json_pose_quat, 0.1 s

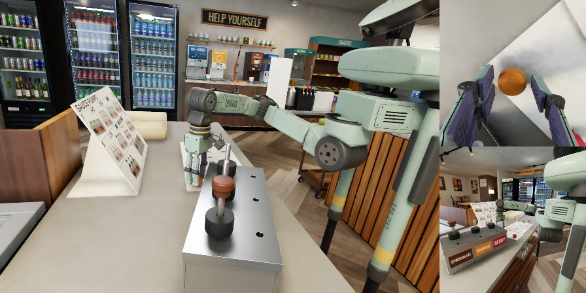R 655 -18 38, 0 0 -100, -48 -88 0, 46. Base. Camera 607 688 397, -2 -94 -34, -100 -1 8
{"arm": {"position": [0.655, -0.018, 0.038], "rotation": [0.001, -0.969, 0.245, 0.002], "gripper": 0.046}, "base": [0.000, 0.000, 0.000]}

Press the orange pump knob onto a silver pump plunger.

{"arm": {"position": [0.655, -0.018, 0.033], "rotation": [0.001, -0.969, 0.245, 0.001]}}
